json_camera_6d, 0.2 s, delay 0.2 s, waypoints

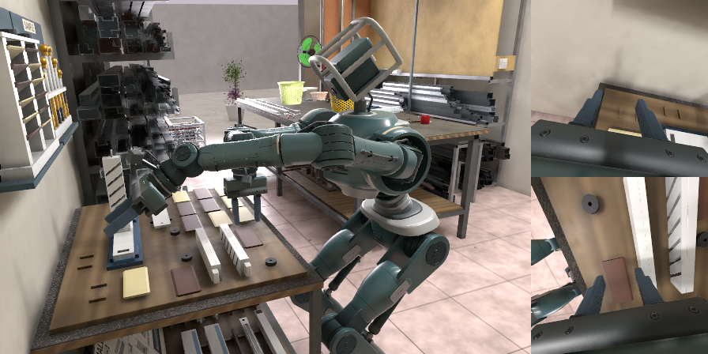R -51 115 1076, 3 96 29, -94 13 -31, 48. L -321 97 809, -76 64 -9, -33 -27 90, 54. Base. Camera 532, -3 -95 -30
{"right": {"position": [-0.051, 0.115, 1.076], "rotation": [0.329, 0.259, -0.908, -0.944, 0.126, -0.306], "gripper": 0.048}, "left": {"position": [-0.321, 0.097, 0.809], "rotation": [-0.555, -0.717, -0.421, -0.333, -0.273, 0.903], "gripper": 0.054}, "base": [0.000, 0.000, 0.000]}

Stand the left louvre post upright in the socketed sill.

{"right": {"position": [-0.092, 0.117, 1.040], "rotation": [0.323, 0.261, -0.910, -0.946, 0.126, -0.300], "gripper": 0.045}, "left": {"position": [-0.322, 0.098, 0.810], "rotation": [-0.554, -0.718, -0.420, -0.333, -0.272, 0.903], "gripper": 0.054}, "base": [0.000, 0.000, 0.000]}
